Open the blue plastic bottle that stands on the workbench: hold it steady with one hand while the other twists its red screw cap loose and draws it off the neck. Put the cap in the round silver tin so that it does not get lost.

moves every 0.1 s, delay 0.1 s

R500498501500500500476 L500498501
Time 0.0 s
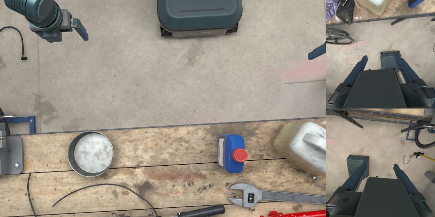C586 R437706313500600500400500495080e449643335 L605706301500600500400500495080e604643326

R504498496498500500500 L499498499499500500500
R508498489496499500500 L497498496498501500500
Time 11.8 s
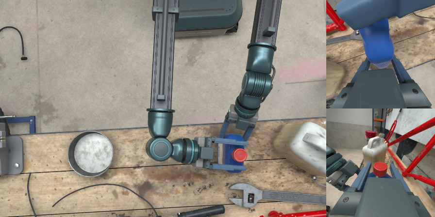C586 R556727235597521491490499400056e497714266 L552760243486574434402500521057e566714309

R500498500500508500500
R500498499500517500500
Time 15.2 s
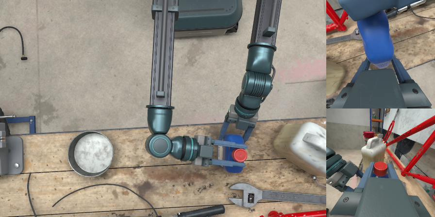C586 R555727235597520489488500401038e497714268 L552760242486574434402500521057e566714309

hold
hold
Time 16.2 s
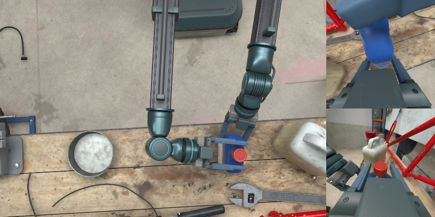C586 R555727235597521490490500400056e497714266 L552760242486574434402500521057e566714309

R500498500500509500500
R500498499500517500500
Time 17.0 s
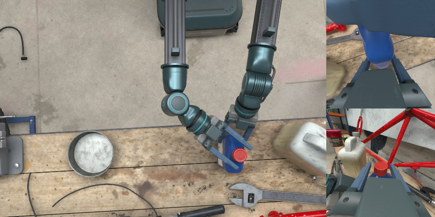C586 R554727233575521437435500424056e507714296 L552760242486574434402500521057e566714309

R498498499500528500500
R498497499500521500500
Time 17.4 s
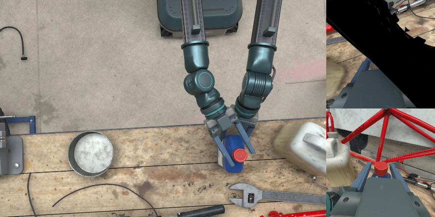C586 R553727232549520415413500450056e521714310 L552760242486574434402500521057e566714309

R500498501500502500500
hold
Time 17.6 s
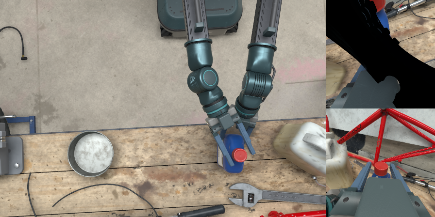C586 R553727232546520413412500453056e523714312 L552760242486574434402500521057e566714309

hold
hold
hold
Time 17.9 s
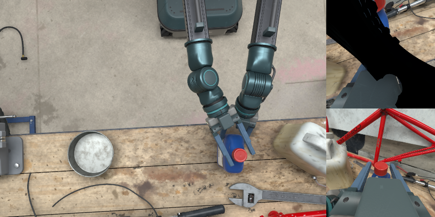C586 R553727232546520413411500453056e523714312 L552760242486574434402500521057e566714309

R500498501500500500460
R500498501500500500460
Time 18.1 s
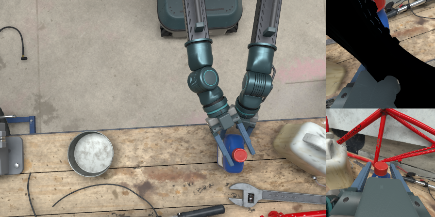C586 R553727232546520413412500453056e523714312 L552760242486574434402500521057e566714309

R500498501500500500460
hold
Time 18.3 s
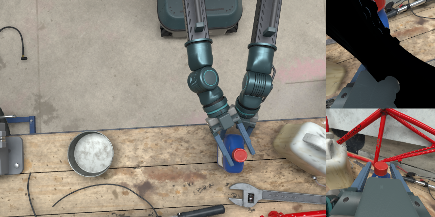C586 R553727232546520413412500453056e523714312 L552760242486574434402500521057e566714309

R500498501500500500460
R501498501500500500490
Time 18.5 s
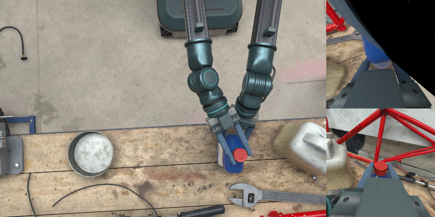C586 R553727232545520413411500454039e523714312 L552760242485574434402500521057e566714309

R501498502500498500490
R501498502500494500490
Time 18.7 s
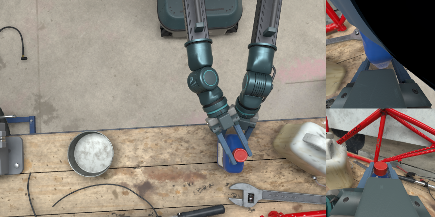C586 R553727232545520413411500454038e523714312 L552760242485574434402500521057e566714309

R502499502500487500500
R503499503500479500500 L499498501
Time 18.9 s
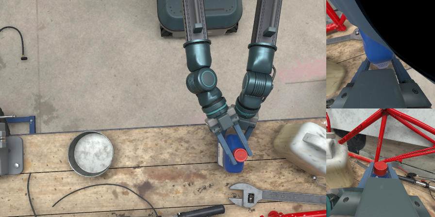C586 R553727232549520415413500450038e521714311 L552760242485574434402500521057e566714309

R503499503500473500500
R503499503500471500500
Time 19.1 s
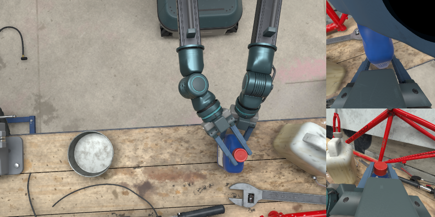C586 R554727233560520423421500438038e516714306 L552760242486574434402500521057e566714309

R503499504500471500500
R504499504500471500500
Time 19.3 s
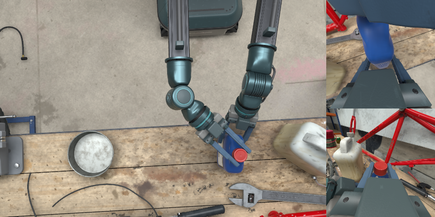C586 R554727233575520437436500423038e508714298 L552760242486574434402500521057e566714309

R504499504500471500500
R503499505499471500500
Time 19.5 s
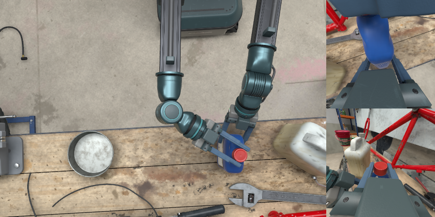C586 R555727234587520455454500411038e502714287 L552760242486574434402500521057e566714309

R503499504499475500500
R502499503500483500500
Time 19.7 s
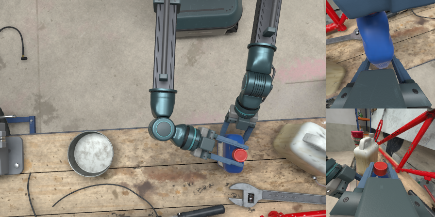C586 R555727235594520474473500404038e498714276 L552760242486574434402500521057e566714309

R502499503500490500500
R502499502
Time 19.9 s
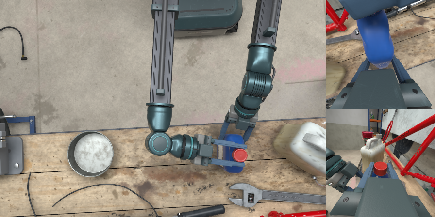C586 R555727235597520487487500401038e497714268 L552760242486574434402500521057e566714309

hold
hold
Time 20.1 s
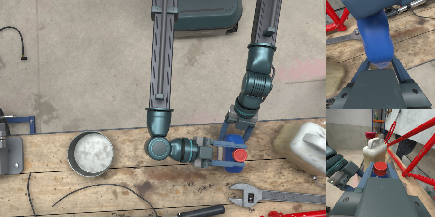C586 R555727235597520490490500401038e497714266 L552760242486574434402500521057e566714309

R502499501499500501518
hold
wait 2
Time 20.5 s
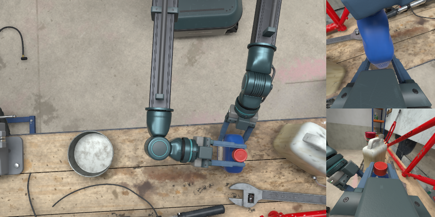C586 R555727235597520490490500401038e497714267 L552760242486574434402500521057e566714309

hold
R500498501500500500500
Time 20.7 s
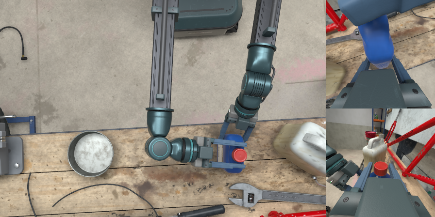C586 R555727235597520490490500401055e497714267 L552760242486574434402500521057e566714309

R500497501500503500500
R499497500500507500500
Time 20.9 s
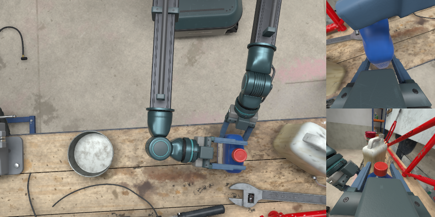C586 R555727235597520490490500400056e497714267 L552760242486574434402500521057e566714309

R499498499500516500500
R499498497500527500500
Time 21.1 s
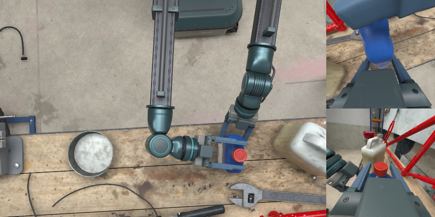C586 R555727235597520486485500401056e497714269 L552760242486574434402500521057e566714309

R499497497500534500500
R498497497500537500500
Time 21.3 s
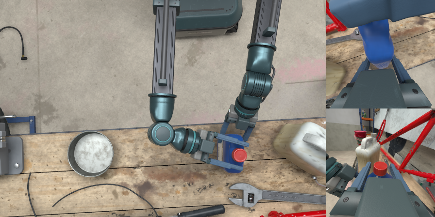C586 R555727234592521468467500406056e500714279 L552760242486573434402500521057e566714309

R497498497500537500500
R496498498500537500500
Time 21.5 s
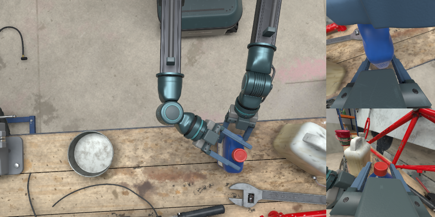C586 R555727233581521445444500417056e506714293 L552760242486573434402500521057e566714309

R496497499499531500500
R497496500499522500500
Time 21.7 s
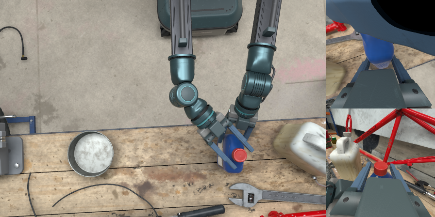C586 R554728232563521425424500435056e514714304 L552760242486573434402500521057e566714309

R498497500499513500500 L500498501
hold
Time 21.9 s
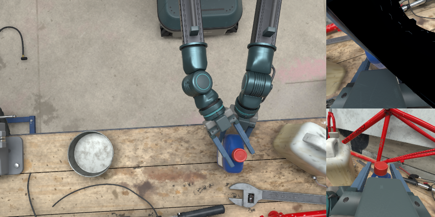C586 R553727232550520416414500449056e521714310 L552760242486574434402500521057e566714309

hold
hold
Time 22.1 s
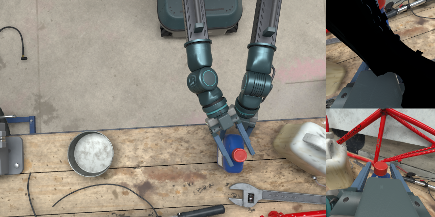C586 R553727232546520413412500453056e523714312 L552760242486574434402500521057e566714309

R500498501500500500460
R500498501500500500460
R500498501500500500460
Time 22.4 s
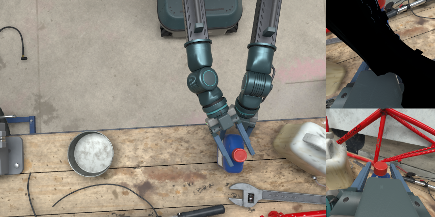C586 R553727232546520413412500453056e523714312 L552760242486574434402500521057e566714309

R500497502500500500460
R500497502500500500461
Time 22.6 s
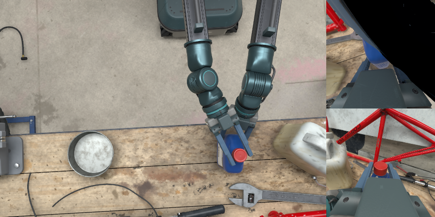C586 R553727232546520413412500453039e523714311 L552760242486574434402500521057e566714309

hold
hold
R501497502500496500500
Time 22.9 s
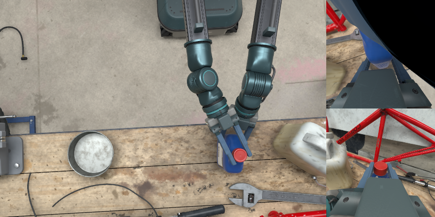C586 R553727232546520413412500453039e523714312 L552760242486573434402500522057e566714309

R502497502500491500500
R502498502500483500500
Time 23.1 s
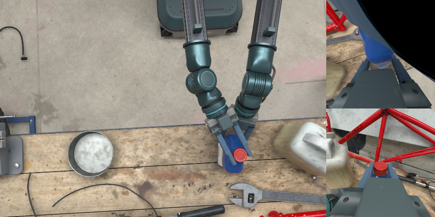C586 R553727232549520415413500450039e522714311 L552760242485574434402500522057e566714309

R502498503500476500500
R503498503500472500500
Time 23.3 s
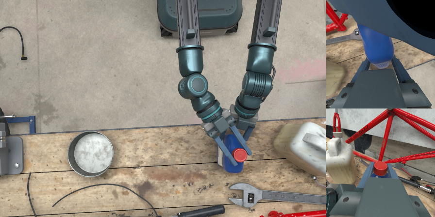C586 R554727232561520423422500438039e517714307 L552760242486574434402500522057e566714309

R503498504500472500500
R503498504500472500500
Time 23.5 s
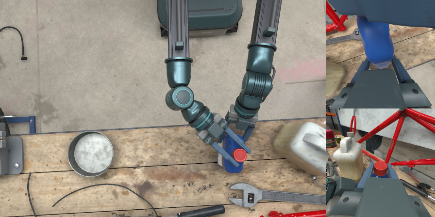C586 R554727233576520438436500423039e510714300 L552760242486574434402500522057e566714309

R503498504500471500500
R502498504500471500500
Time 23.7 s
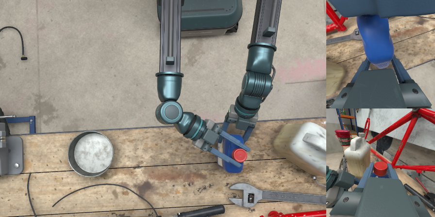C586 R555727234587520455454500411039e503714290 L552760242486574434402500522057e566714309

R502498504500473500500
R502498503500480500500
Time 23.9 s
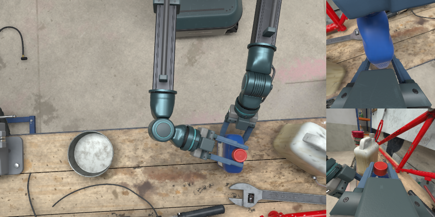C586 R555727234595520474474500403039e499714278 L552760242486574434402500521057e566714309

R501498503500487500500
hold
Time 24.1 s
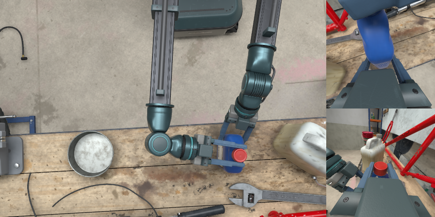C586 R555727235597520487487500401039e497714269 L552760242486574434402500521057e566714309

hold
R501498501500500500500
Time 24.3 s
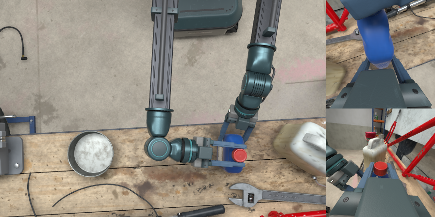C586 R555727235598520490490500400039e497714266 L552760242486574434402500521057e566714309

hold
R501498501500500500517
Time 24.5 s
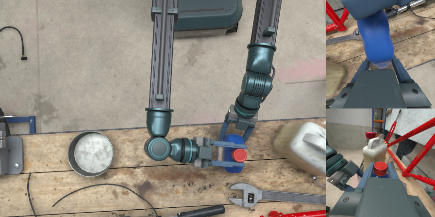C586 R555727235598520490490500400039e497714266 L552760242486574434402500521057e566714309

hold
hold
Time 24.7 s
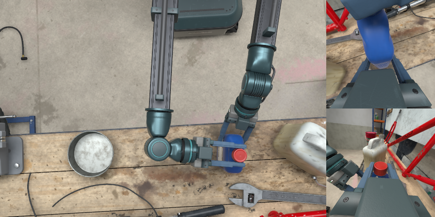C586 R555727235598520491490500400039e497714266 L552760242486574434402500521057e566714309

hold
R500498501500501500500
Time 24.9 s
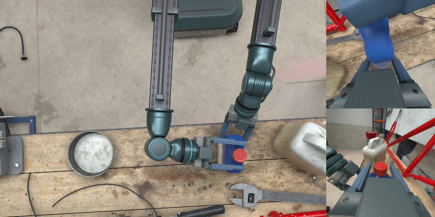C586 R555727235598520491490500400056e497714266 L552760242486574434402500521057e566714309

R500498500500504500500
R500498500500509500500
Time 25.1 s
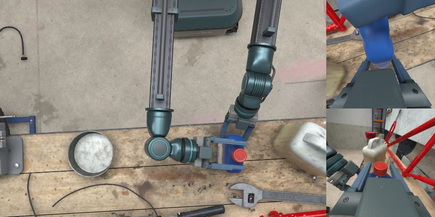C586 R555727235597520490489500401056e497714267 L552760242486574434402500521057e566714309

R500498499500517500500
R500498498500525500500
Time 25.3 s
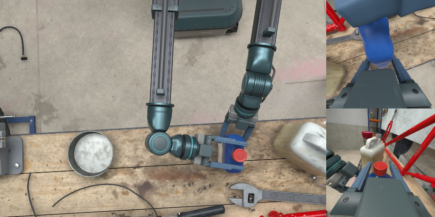C586 R555727235596520481481500402056e497714270 L552760242486574434402500521057e566714309

R499498498500528500500
R498497499500529500500
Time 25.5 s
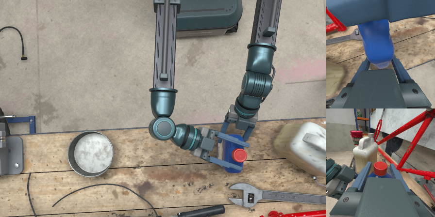C586 R555727234591520463462500407056e499714280 L552760242486574434402500522057e566714309

R498497498499529500500
R498497498499529500500
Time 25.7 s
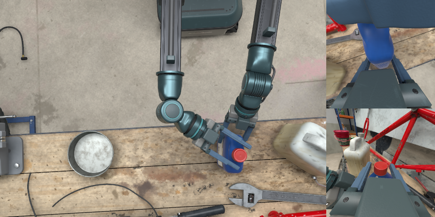C586 R554727233581520445444500417056e504714291 L552760242486574434402500522057e566714309

R498497498500529500500
R497498499500528500500
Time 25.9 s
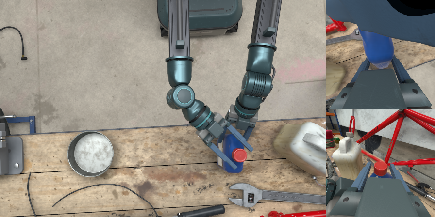C586 R554727233567520429427500431056e510714300 L552760242486574434402500522057e566714309

R498497500500521500500
R499497501499513500500
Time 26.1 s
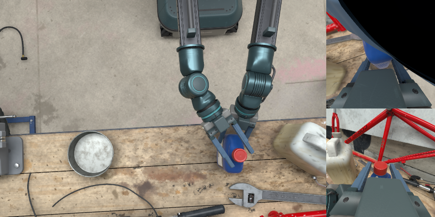C586 R553727232553520417416500446056e518714308 L552760242486574434402500522057e566714309

R500497500500506500500
hold
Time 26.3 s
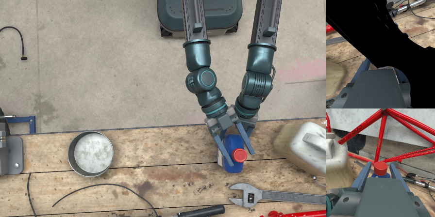C586 R553727232546520414412500453056e522714311 L552760242486574434402500522057e566714309

R500498501
hold
R500498501500500500460
R500498501500500500460
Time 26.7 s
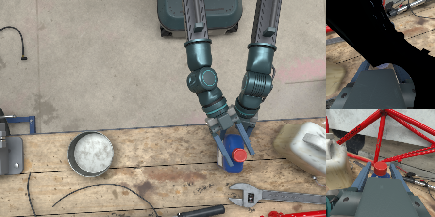C586 R553727232546520413412500453056e523714312 L552760242486574434402500522057e566714309

R500498501500500500460
hold
R501497502500500500460
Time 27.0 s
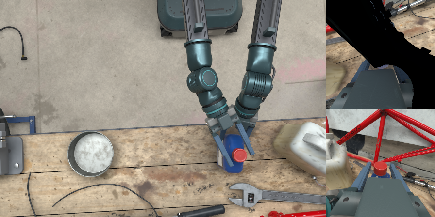C586 R553727232546520413412500453052e523714312 L552760242486574434402500522057e566714309

R500497502500500500461
hold
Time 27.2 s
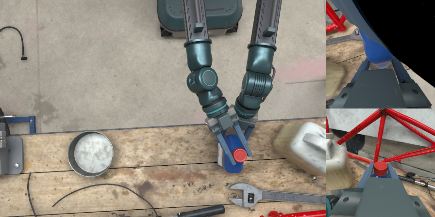C586 R553727232546520413412500453039e523714312 L552760242486573434402500522057e566714309

R501498502500496500500
R501498502500491500500
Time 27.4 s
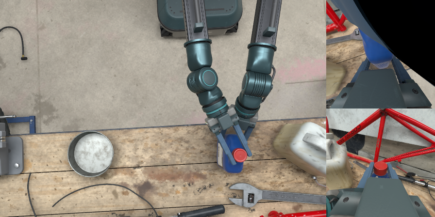C586 R553727232546520413412500453039e523714312 L552760242485573434402500522057e566714309

R502498502500483500500
R503498503500476500500
